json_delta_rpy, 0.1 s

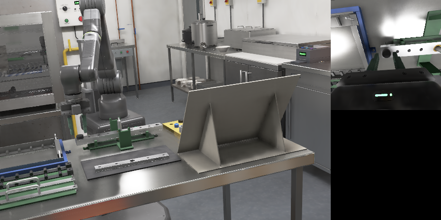R 426 -294 80, 0 0 -100, 19 98 0, 40. Base. Camera 1858 -686 524, -85 47 -26, 50 86 -8

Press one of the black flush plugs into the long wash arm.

{"arm": {"position": {"x": -0.2, "y": 0.3, "z": -4.0}}}
